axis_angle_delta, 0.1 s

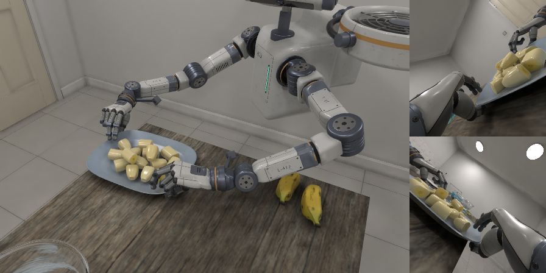R 641 81 789, 37 65 -66, 24 62 75, 30, tips 15 24 124, 23 69 125, 6 70 125, -10 40 66, -21 39 59. L 535 348 791, 71 -17 -68, -62 28 -73, 30, tips 15 -24 124, 23 -69 126, 6 -70 125, -10 -40 66, -21 -39 60. Camera 589 928 1390, -23 -77 -60, -96 28 0

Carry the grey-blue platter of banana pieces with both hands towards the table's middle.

right position: 0.0 0.1 0.0; rotation: 0.78 0.11 0.62 0.1; gripper: 3.1; thumb: 0.0 -0.1 0.0; index: 0.0 0.0 0.0; middle: 0.0 0.0 0.0; ring: 0.0 0.0 0.0; little: 0.0 0.0 0.0
left position: 0.1 -0.1 0.1; gripper: 3.0; thumb: 0.0 0.0 0.0; middle: 0.0 0.0 0.0; ring: 0.0 0.0 0.0; little: 0.1 0.0 0.0
